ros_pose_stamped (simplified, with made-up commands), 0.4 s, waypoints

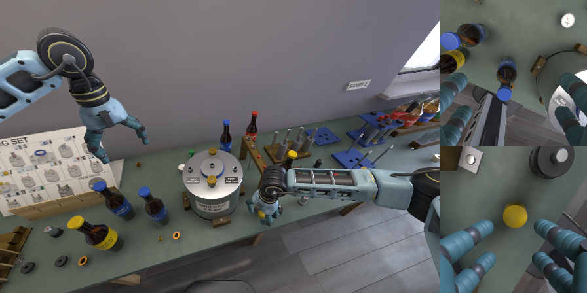R 374 -152 772, 0 0 -100, -76 -65 0, 37, tips 18 -26 131, 19 27 131, -19 27 131, -19 -26 131. L 433 260 1073, 0 0 -100, 66 -75 0, 86, tips 19 51 131, 19 -51 131, -19 -51 131, -19 51 131. Base. Head 0 45. Camera 135 0 1369, 70 0 -71, 0 -100 0
right_pose: {position: {x: 0.3736, y: -0.1519, z: 0.7719}, orientation: {x: -0.908, y: 0.418, z: 0.000, w: 0.001}}
right_gripper: {position: 0.0371}
right_thumb: {thumb_x: 0.0184, thumb_y: -0.0265, thumb_z: 0.1314}
right_index: {index_x: 0.0186, index_y: 0.0269, index_z: 0.1313}
right_middle: {middle_x: -0.0186, middle_y: 0.0269, middle_z: 0.1313}
right_ring: {ring_x: -0.0186, ring_y: -0.0265, ring_z: 0.1314}
left_pose: {position: {x: 0.4333, y: 0.2604, z: 1.0726}, orientation: {x: 0.936, y: 0.353, z: 0.000, w: 0.002}}
left_gripper: {position: 0.0856}
left_thumb: {thumb_x: 0.0190, thumb_y: 0.0506, thumb_z: 0.1314}
left_index: {index_x: 0.0186, index_y: -0.0512, index_z: 0.1311}
left_middle: {middle_x: -0.0186, middle_y: -0.0514, middle_z: 0.1311}
left_ring: {ring_x: -0.0186, ring_y: 0.0514, ring_z: 0.1312}
base: {forward: 0.0000, left: 0.0000, turn_left: 0.000}
head: {pan: -0.001, tilt: 0.786}

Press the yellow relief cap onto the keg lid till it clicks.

right_pose: {position: {x: 0.3725, y: -0.1537, z: 0.7587}, orientation: {x: -0.908, y: 0.418, z: 0.000, w: 0.001}}
right_gripper: {position: 0.0369}
right_thumb: {thumb_x: 0.0184, thumb_y: -0.0266, thumb_z: 0.1314}
right_index: {index_x: 0.0186, index_y: 0.0262, index_z: 0.1313}
right_middle: {middle_x: -0.0186, middle_y: 0.0275, middle_z: 0.1313}
right_ring: {ring_x: -0.0186, ring_y: -0.0260, ring_z: 0.1312}
left_pose: {position: {x: 0.4335, y: 0.2598, z: 1.0720}, orientation: {x: 0.936, y: 0.353, z: 0.000, w: 0.001}}
left_thumb: {thumb_x: 0.0190, thumb_y: 0.0513, thumb_z: 0.1310}
left_index: {index_x: 0.0186, index_y: -0.0509, index_z: 0.1311}
left_middle: {middle_x: -0.0186, middle_y: -0.0507, middle_z: 0.1318}
left_ring: {ring_x: -0.0186, ring_y: 0.0507, ring_z: 0.1311}
